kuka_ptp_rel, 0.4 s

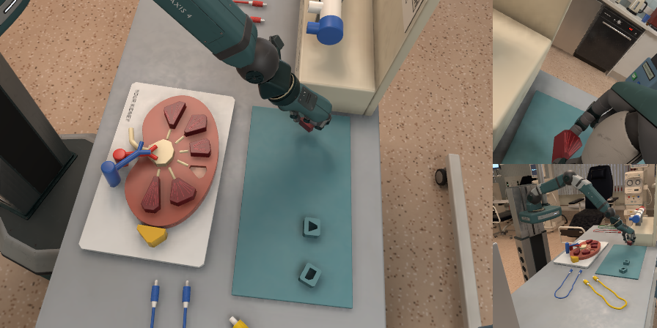R joints -19 64 74 4 17, 724 253 909, -2 18 -98, 100 9 0, 17, tips 15 25 124, 15 70 125, 6 43 67. Torso joints 752. Camera 779 -253 1664, -15 42 -90, 90 44 5

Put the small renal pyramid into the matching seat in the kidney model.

PTP_REL {A1 3.61, A2 -10.46, A3 18.18, A4 -7.54, A5 -4.30}
GRIP(2.0)
